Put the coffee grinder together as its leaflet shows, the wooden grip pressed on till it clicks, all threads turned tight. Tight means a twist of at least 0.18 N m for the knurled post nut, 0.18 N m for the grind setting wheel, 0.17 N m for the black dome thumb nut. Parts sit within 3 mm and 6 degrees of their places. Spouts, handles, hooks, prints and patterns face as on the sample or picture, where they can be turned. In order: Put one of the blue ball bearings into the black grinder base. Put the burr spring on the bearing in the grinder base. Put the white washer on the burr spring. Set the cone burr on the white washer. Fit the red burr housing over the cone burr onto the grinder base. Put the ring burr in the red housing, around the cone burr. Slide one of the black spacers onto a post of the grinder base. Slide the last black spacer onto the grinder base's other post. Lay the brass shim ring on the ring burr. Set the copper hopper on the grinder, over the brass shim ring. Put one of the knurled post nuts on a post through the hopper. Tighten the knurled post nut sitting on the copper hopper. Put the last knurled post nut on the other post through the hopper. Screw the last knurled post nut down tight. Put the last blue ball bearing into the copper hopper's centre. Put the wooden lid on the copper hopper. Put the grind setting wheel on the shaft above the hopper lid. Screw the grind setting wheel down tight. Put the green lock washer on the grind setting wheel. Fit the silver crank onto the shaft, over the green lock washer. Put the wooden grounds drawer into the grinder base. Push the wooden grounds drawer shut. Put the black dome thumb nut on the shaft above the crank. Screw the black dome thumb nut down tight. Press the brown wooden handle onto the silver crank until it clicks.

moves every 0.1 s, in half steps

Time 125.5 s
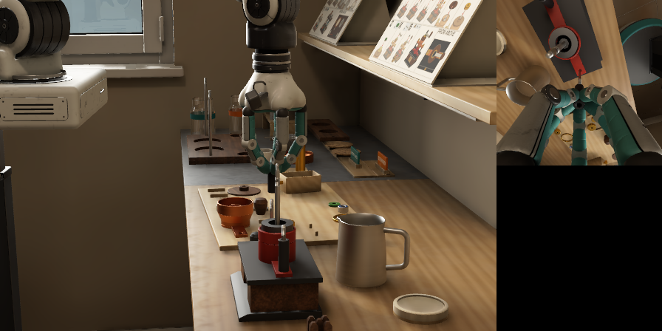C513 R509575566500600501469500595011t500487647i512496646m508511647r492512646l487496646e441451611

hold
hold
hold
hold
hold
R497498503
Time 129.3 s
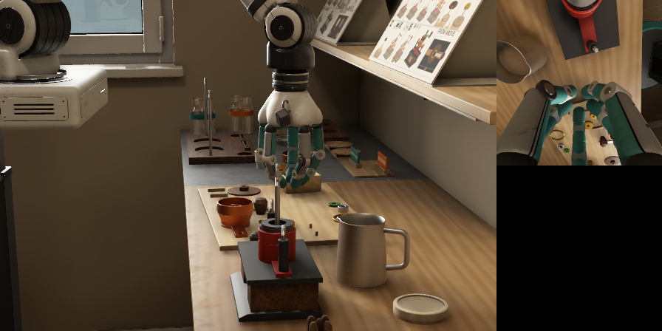C513 R517584583499600500456500590021t500481647i517495647m511515647r489515646l482494646e448454616

hold
hold
hold
Ri501499500m501500500r500501500l499500501
Rt500490504i512496504m506508504r494509504l487496505
Rt500467507i547485506m520527507r480527507l454485507
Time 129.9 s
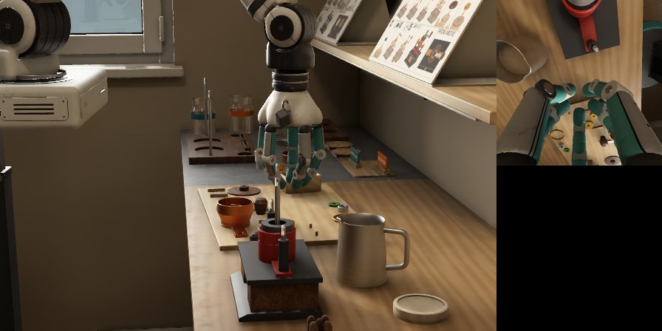C513 R517584583499600500456500590033t500475649i525492650m514520649r486520649l475492650e448454616

Rt500444503i570477497m533545503r467545503l430477496
Rt500444496i572477483m534547496r466547496l428476483
Rt500462493i547485482m524533493r476533493l454485482
Rl478493487
Ri512496491l491497493
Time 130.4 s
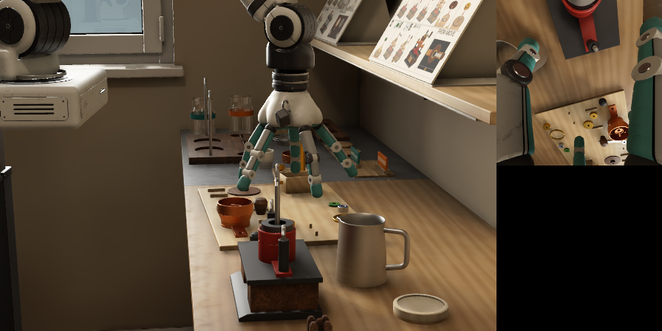C513 R517584582499600500456500590158t500411647i605466636m552571648r448571647l396466637e448454616

Rl490497492
Rt500505500i507498494m500500499r501499500
R503498506t500510500m497496500r503496500
R506496513500498500500t500511500m495494500r505493500l498499498
R506494516t500509500m494492500r506492500
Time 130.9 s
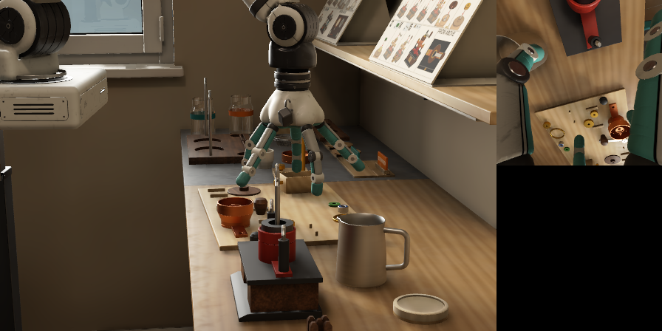C513 R518584584499600500455499589146t500421647i612464630m548567647r452566647l388463630e448454616

R506494519t500507499m494492499r506492499
R510496523500496500500t500505499m494492499r506492499
R514498531501494499500t500504500m494492500r506492500
R515500535501492499500t500505500m494492500r506492500
R516502536499492499500t500506500m494491500r506491500
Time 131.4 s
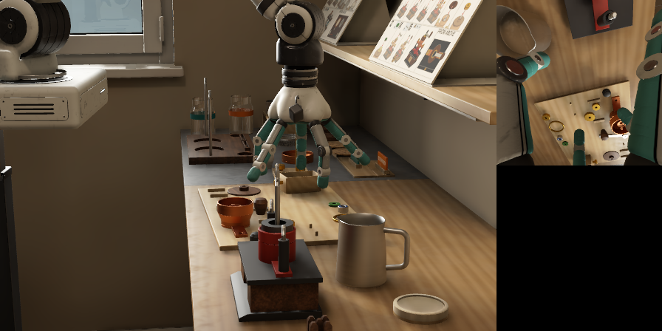C513 R522583592500600500451499587119t500430647i612464630m539554647r461553646l387463629e449454619

R519502539499492499500t500507500m494491500r507491500
R520504544500490500500t500508500m493491500r507491500
R521506548500488500500t500508500m493491500r507491500
R523506547501486499500t500508500m493490500r507490500
R523506547501486499500t500508500m493490499r507490498
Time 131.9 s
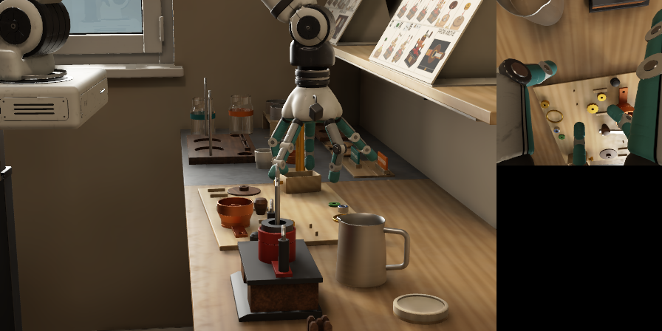C513 R528585605500600500441500581087t500443647i612464630m529540647r472539646l387463629e453456624

R521508548500486500500t500508500m493490495r507490494
R521510548500484500500t500509500m494491492r506492492
R523510547501484499500t500510499m498497496
R522512545501484499500t500511495m498498496
R522512545500486500500t500511492m499499498r500500499
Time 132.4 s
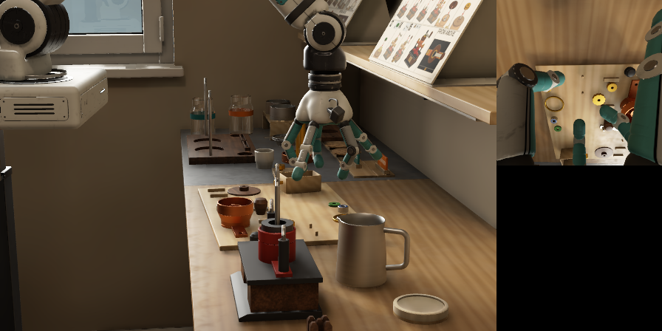C513 R535589618500600500430500572060t500459644i612464630m522530639r479529638l387463629e458459630

R522514545500486500500t500502501i500500499m498497497r501498499
R522516545501484499500t500499500m500500499r499500500
R522514545501486499500t500502496
R520516544500486500500t500504497m499499500r501499500
R520516541499486499500t500502497i502499498m500501500r500501500
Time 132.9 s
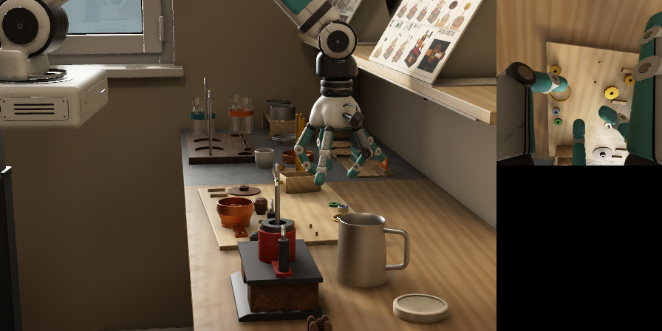C513 R542594630500600500421500561056t500463640i608465633m521529638r479529638l387463629e464464635

R519518539500488497500t500501498i502499498
R518518538501490499500m501501500
R515518535500490500500
R514518531500492500500
R511518525501494499500
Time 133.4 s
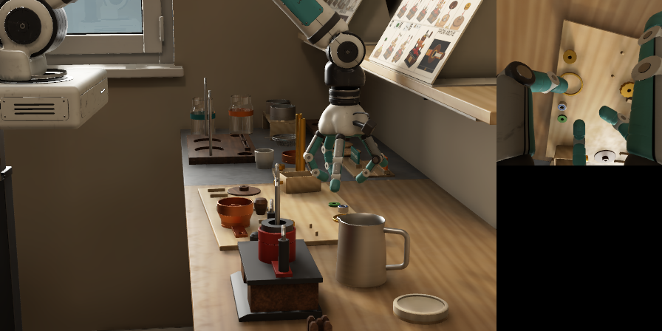C513 R547599640500600500416500554057t500464638i608465634m521530638r478530638l387463629e468470640

R512516522501494499500
R510516520
R505514514500498500500
R502512509500498500500
R504508507
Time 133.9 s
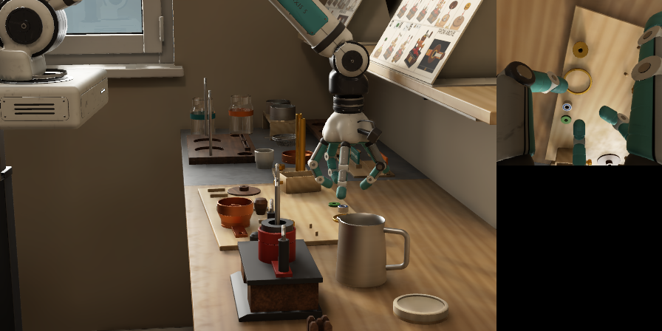C513 R549603645500600500414500551057t500464638i608465634m521530638r478530638l387463629e471474642

R504508507501498499500
R500506503
hold
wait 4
R497498497
hold
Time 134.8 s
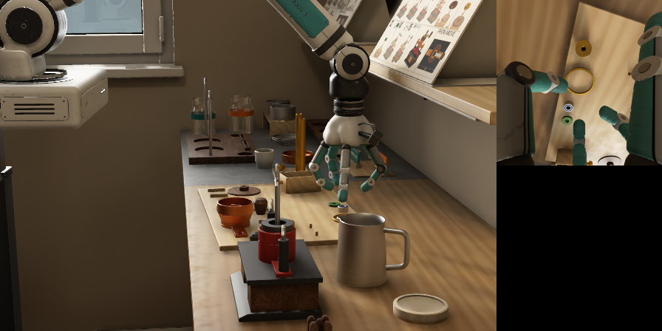C513 R550605646500600500414500550057t500464638i608465634m521530638r478530638l387463629e472475643

hold
hold
R497510497
R497526497
R499544499499500501500
R499554499
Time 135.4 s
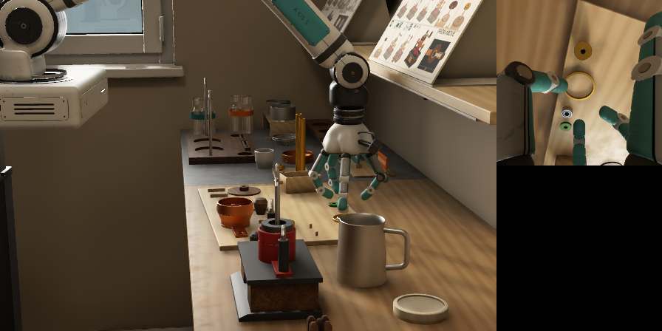C513 R549610645500600500413500550057t500464638i608465634m521530638r478530638l387463629e474479643

R499552499
R499544499
R499530499
R497518500
R496508498
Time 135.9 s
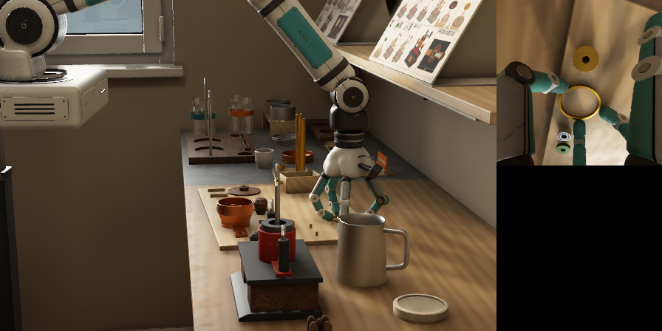C513 R550621645500600500414500550057t500464637i608465634m522530637r479530637l387463629e478486643

Rt500499501
Rt500503497i505498495m498497496r502497496
Rt500505496m497495496r503495496
Rm497495496r503495496
Rt500501501m499499500r501499500
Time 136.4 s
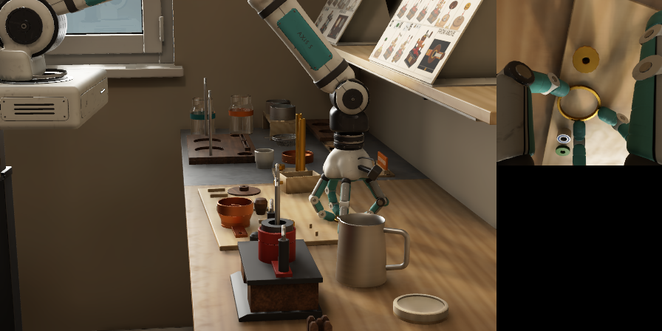C513 R550622645500600500414500550051t500467634i609464633m520527634r480527634l387463629e478486643

Rt500502502i502500498m498498500r502498500l502501502
Ri500501500l504501503
Rt500504499i499500501m497497498r502496498l504502504
Rl505502504
Rt500504498i500500499l505502504
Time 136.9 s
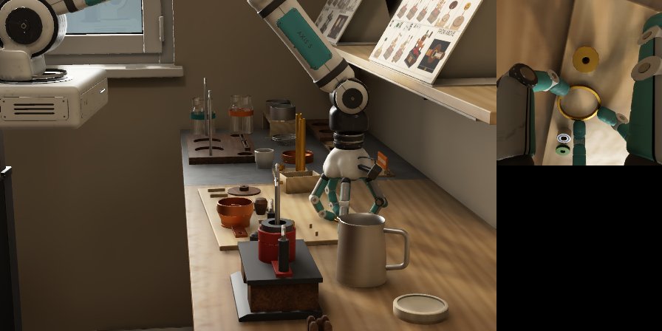C513 R550621645500600500413500550051t500466635i607465635m519527634r481527634l392465633e478486643

hold
Ri499500501r502497499l504501503
R496492498i496501503
R495474494
R491450481500504500500i498501501m499497499
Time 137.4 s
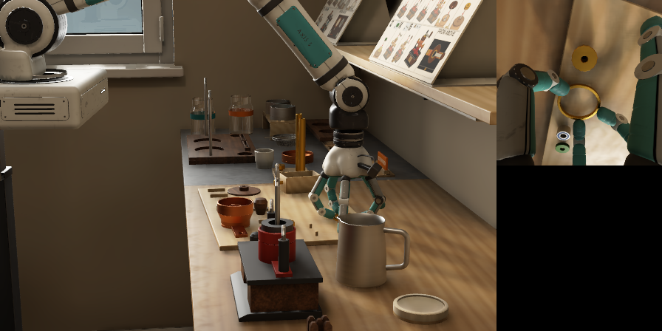C513 R549619645500600500413500550050t500467635i603466637m519527634r481527634l398467638e477484643

R482426462501508501500t500504498i497501502r502497498l502501501
R475414442503512500500t500506497i496501502m498496498r503496498l503501502
R469414423503516500500t500506496i495502503r503496497l504501502
R462418410503520503500t500507496i495502503m497495497r503495497l505501503
R461424403503524503500i495502503m496495497l505502503
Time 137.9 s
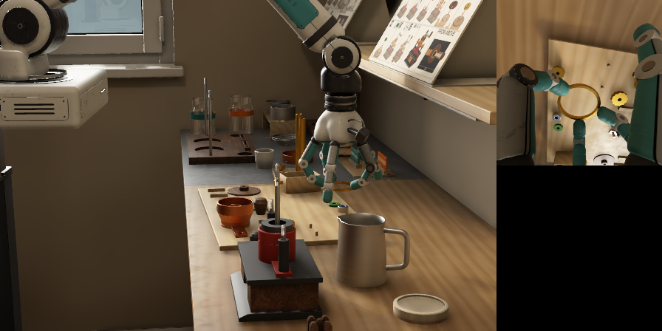C513 R542598628500600502421499561050t500467635i598468640m520526634r481527634l402468640e466468634

R460430401503526503500t500508496i495502503m496494497r504494497l506502503
R457436398504526504500t500508495i495502503l506502503
R458440396504526504500
R458444393503528503500i496501502l503501502
R456446394503528503500
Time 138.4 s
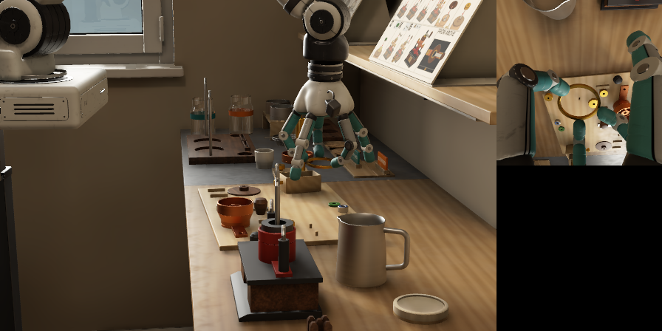C513 R531581600498600506439494579050t500467635i591471644m519527634r481527634l409471644e454457622

R455450393504526504500
R455454390503526503500
R455458387501524504500
R455462390501522504500
R455470393501520504500
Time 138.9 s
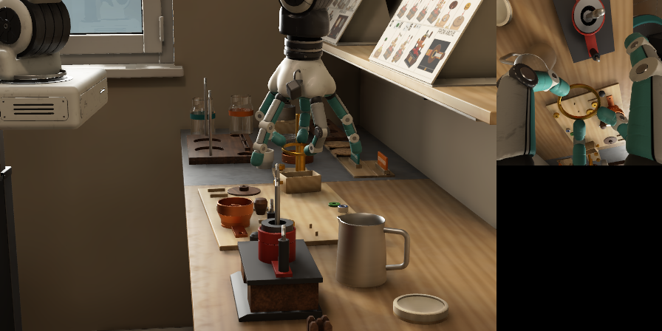C513 R519568570497599510460490591050t500467635i590471645m519527634r481527634l410471645e446455610

R457478401503516503500
R465486416501512501500
R474498438499506501500
R482510462499502501500
R490512480
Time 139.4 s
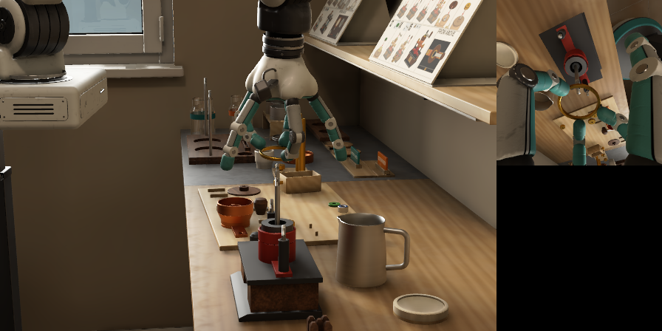C513 R510567549496599511469488594050t500467635i590471645m519527634r481527634l410471645e443458601

hold
hold
hold
hold
hold
R498498504
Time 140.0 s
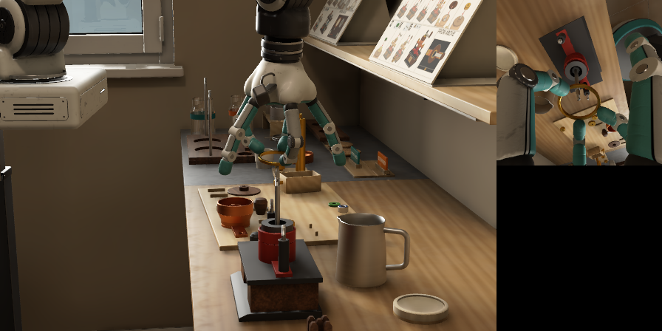C513 R510568548496599511469488594050t500467635i590471645m519527634r481527634l410471645e444458600

hold
R498498504
hold
hold
R497514497
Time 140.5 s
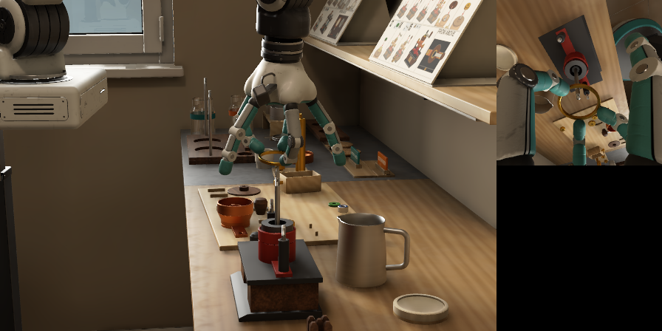C513 R510568549496599511469488594050t500467635i590471645m519527634r481527634l410471645e444458601

R499530493
R499546496
R499554499499502499500t500509494m497495497r503494497l501500500
R497556503
R497556503
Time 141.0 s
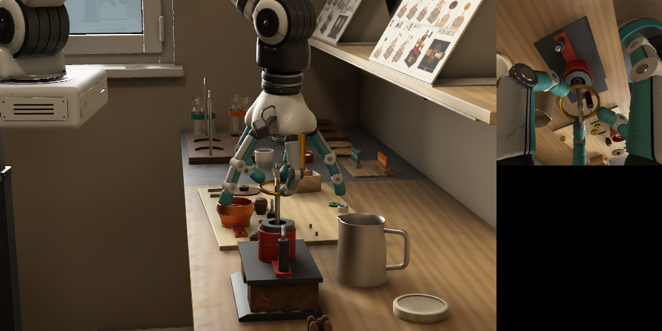C513 R510581548496599511470489595050t500467634i590471645m519527634r481527634l411471645e447463597

R499552501
R499546501
R499532501
R499520501
R497508503
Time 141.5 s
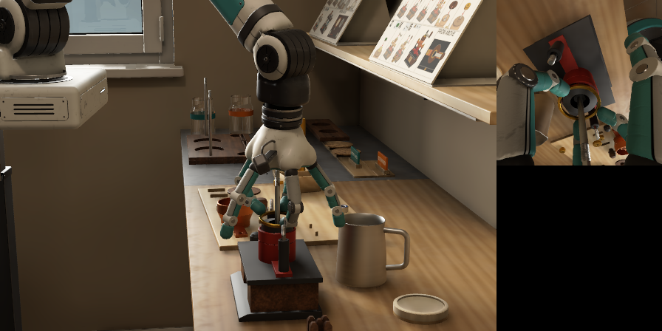C513 R510592548496599511470489595050t500467634i590471645m519527634r480527634l411471645e450469594

hold
R497496503
R497498505
R497498505
R497498505
